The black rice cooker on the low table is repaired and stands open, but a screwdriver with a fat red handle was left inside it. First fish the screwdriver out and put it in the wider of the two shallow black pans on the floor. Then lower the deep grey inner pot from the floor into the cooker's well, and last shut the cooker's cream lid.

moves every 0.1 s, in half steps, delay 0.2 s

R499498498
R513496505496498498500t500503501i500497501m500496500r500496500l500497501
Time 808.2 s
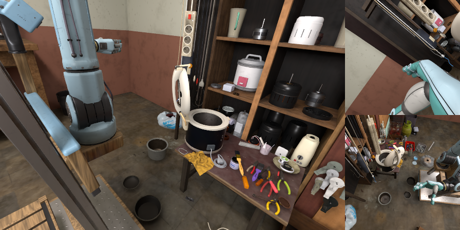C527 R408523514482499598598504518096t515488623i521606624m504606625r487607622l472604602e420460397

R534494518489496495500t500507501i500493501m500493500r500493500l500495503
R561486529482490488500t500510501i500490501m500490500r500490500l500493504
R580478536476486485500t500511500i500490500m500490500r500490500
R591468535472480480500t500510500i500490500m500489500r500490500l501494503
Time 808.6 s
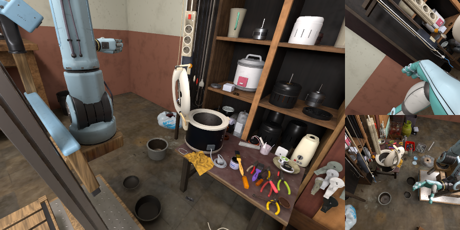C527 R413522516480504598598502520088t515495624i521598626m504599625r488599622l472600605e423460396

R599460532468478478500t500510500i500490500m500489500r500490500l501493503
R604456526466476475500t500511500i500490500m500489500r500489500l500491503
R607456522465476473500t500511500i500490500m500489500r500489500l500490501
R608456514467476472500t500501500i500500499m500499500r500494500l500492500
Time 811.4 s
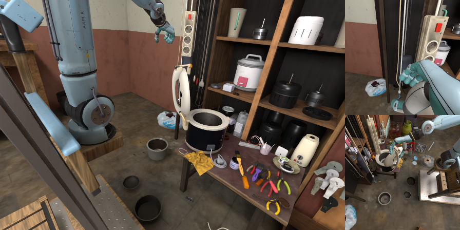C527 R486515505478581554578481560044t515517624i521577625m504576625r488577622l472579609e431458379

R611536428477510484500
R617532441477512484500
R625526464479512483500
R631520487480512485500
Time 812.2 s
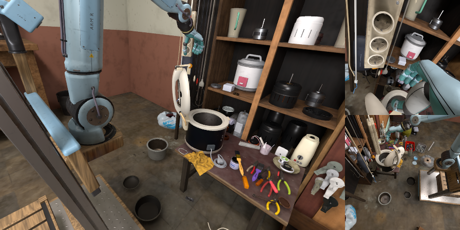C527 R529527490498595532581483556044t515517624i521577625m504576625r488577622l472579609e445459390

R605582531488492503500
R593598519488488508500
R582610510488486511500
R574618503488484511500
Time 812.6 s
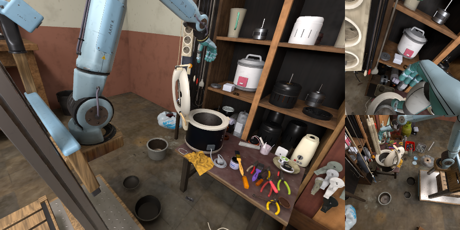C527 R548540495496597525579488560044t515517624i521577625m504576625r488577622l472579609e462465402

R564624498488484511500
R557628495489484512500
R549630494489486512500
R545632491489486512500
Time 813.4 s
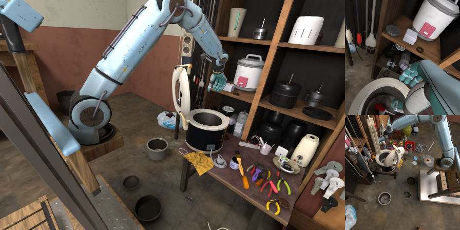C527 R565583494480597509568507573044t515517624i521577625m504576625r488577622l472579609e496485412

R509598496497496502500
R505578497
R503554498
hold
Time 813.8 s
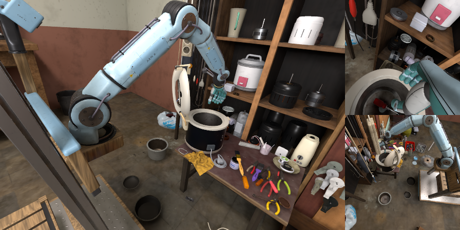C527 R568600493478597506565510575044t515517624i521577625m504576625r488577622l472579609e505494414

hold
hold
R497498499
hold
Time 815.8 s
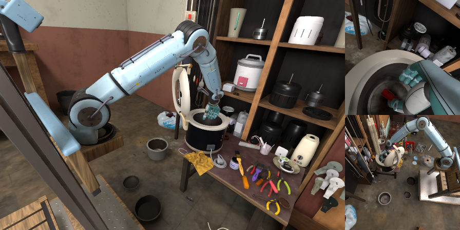C527 R562627492476597501558514580044t515517624i521577625m504576625r488577622l472579609e515507415

R494596502501498497500
R497576499
R499556498501500497500
R500532500
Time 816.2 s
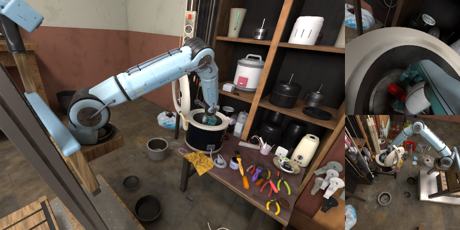C527 R561648491477597500556513582044t515517624i521577625m504576625r488577622l472579609e524523415

R498514501
R498504501
hold
Rm500501501
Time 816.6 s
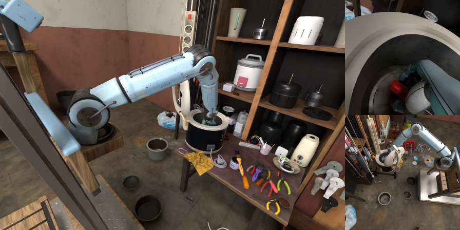C527 R561652492478598501556512582044t515517624i521577625m504576625r488576621l472579609e525526415

hold
Rt500503500i500497500m500498500r500497500l500497500
Rt500505500i500496500m500496500r500495500l500495500
Ri500496500l500495500
Rt500504500i500496500m500496500r500495500l500495500
Rt500503500i500496500m500496500r500495500l500495500
Rt500503500i500496500m500496501r500495500l500495500
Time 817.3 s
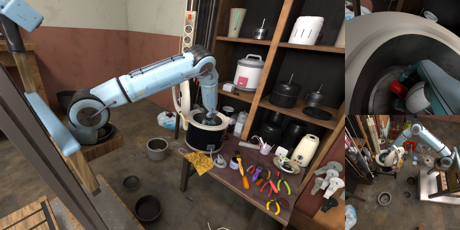C527 R561652492478598501556512582035t515522624i521572625m504572625r488571621l472574609e525526415

Rt500503500i500496500m500497501r500496500l500495500
Rt500504500i500496500m500497500r500496500l500495500
Ri500496500m500496500r500496500l500495500
Rt500504500i500496500m500496500r500496500l500495500
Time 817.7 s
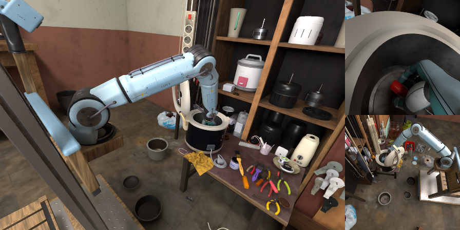C527 R561652492478598500556512582027t515525624i521567625m504567625r488566621l472568609e525526415

R499498498t499501500i500501500m500496501r500496500l500495500
Rt500499500m500496501r500496500l500495500
Rm500499500r500495500l501494500
Rt500508498i500496499r500499500l501501500
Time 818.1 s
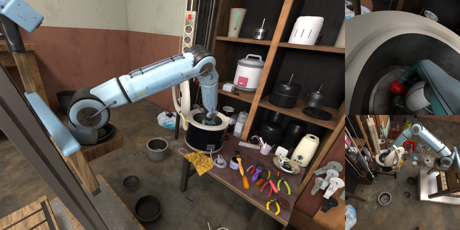C527 R561652491478597500556513582022t515527624i521566625m504562625r488560621l472561609e525526415

Rt501517496i500492499m500499499
Rt501520494i500490497m500497498
R498488501t501517495m500496498r500499500
R499470503t501517495i499489497m500495498r500496499l500499500
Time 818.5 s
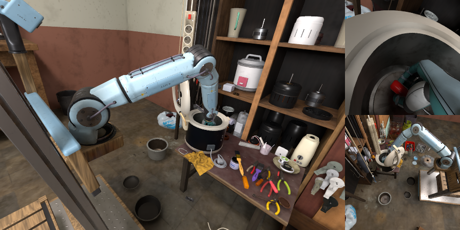C527 R561652491478597500556513582019t516529624i521565625m504562625r488559622l473561609e525526415

R501444504498500501500
R501420504497500502500r500496498
R500396507495500503500
R497378507494500502500
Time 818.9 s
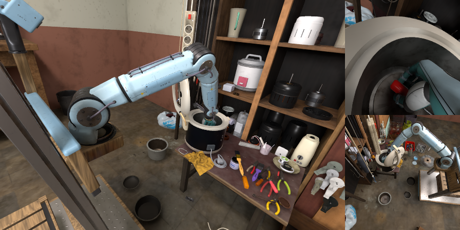C527 R561649492477597500556513582018t515530624i521564625m504561624r487558622l473560609e524523416

R497366507
R496364505494502499500
R496374505m500496499r501499500
R495390503496502498500
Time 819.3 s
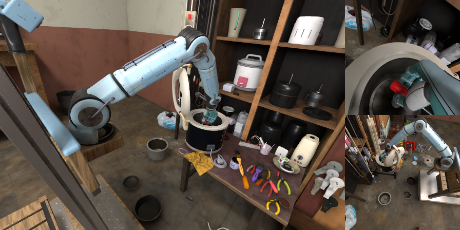C527 R561628493476597497556516581018t515529624i520564625m504561624r487557621l473560609e513506418

R496420501
R496452501
R497478499499502498500
hold
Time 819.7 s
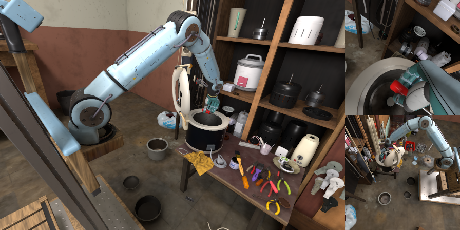C527 R560611493477597496557517580018t515530624i520564625m504561625r488558621l473560609e506497418

hold
R500498500500500500500
R500494500
R503476498500508500500
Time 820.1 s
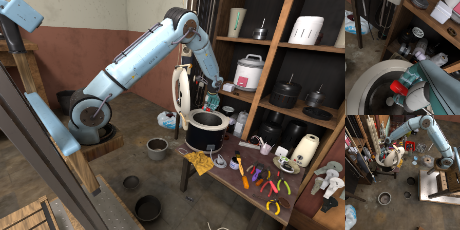C527 R560610493478597496558517580018t515530624i520564625m504561625r488558621l473560609e505497419

R508456494502518499500
R513436491502530496500
R517428486504538495500
R519422482506544494500
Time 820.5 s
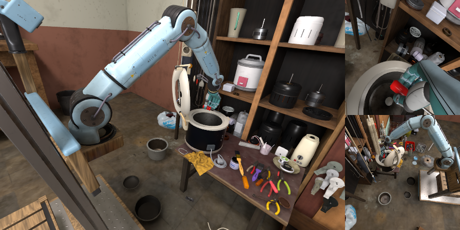C527 R562605493478597498564516575018t515530624i520564625m504561625r488558621l473560609e501493419

R520420477507546493500
R519420475509548492500
R517422472508548490500
R515426468509548489500
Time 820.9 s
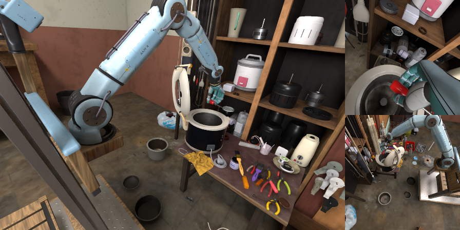C527 R565594490481598506580512559018t515530624i520564625m504561625r488558621l473560609e494487420

R514428464511548488500
R513432458513548487500
R509436453515546483500
R504442445515544480500
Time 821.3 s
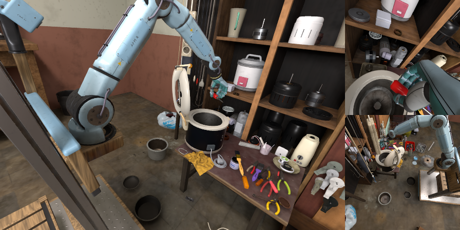C527 R568581484491598517595503532018t515530624i520564625m504561625r488558621l473560609e478479423

R499450438519542478500
R494460427519538475500
R492470416521536471500
R487486405520534469500
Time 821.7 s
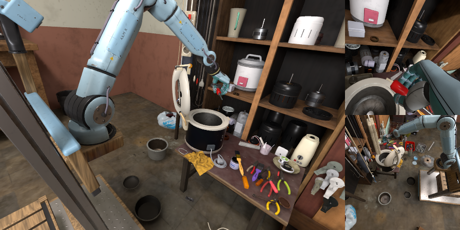C527 R570573475509596527599489508018t515530624i520564625m504561625r488558621l473560609e465474424

R484500395522534468500e474480472
R483518381519534468500e494486473
R482536373517536472500
R482552370514536478500
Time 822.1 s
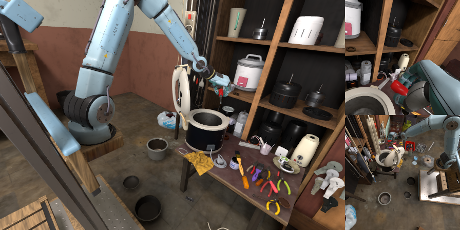C527 R569572459531589535595472486018t515530624i520564625m504561625r488558621l473560609e460470420

R486564372512538485500
R489576377509540492500
R491584383509542499500
R490592389508544504500
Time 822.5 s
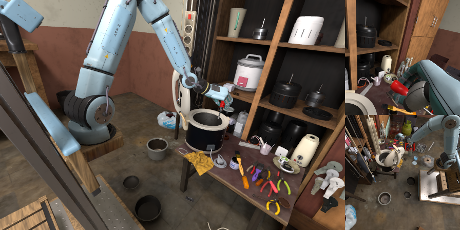C527 R567582438547582533586465464018t515530624i520564625m504561625r488558621l473560609e465472422

R489596394510544508500
R485604402509546510500
R478608411511546512500
R469612425513548513500
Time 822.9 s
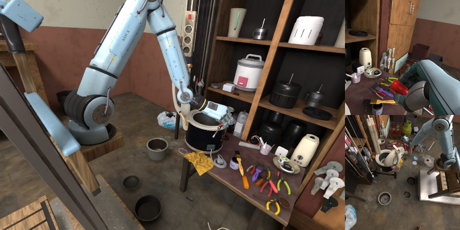C527 R566595422551582526577469445018t515530624i520564625m504561625r488558621l473560609e472478427

R458616437514548514500
R442618460516546513500
R428618479515542512500
R415612502514538510500
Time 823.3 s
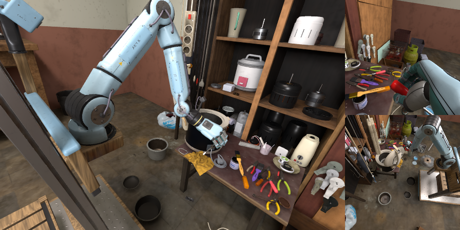C527 R561615410551584518562479424018t515530624i520564625m504561625r488558621l473560609e483489435

R404606519513532508500
R397596533510526508500
R393590541507522507500e475572577
R389584543506518508500
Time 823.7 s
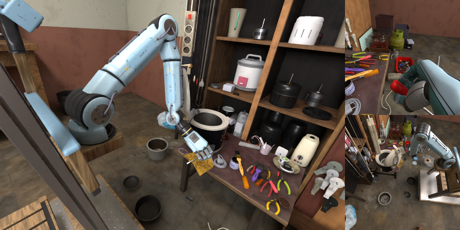C527 R545635411550585514543490410018t515530624i520564625m504561625r488558621l473560609e488505448

R388582544504512509500
R385580541501508512500
R383578538499504513500
R382578529497500517500
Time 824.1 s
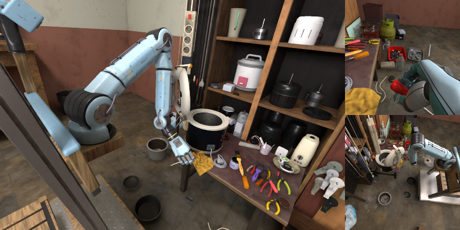C527 R529648417548587513536494407018t515530624i520564625m504561625r488558621l473560609e484514457

R381578520496498519500
R384578513495494521500
R386578507493492522500
R397576502491490523500
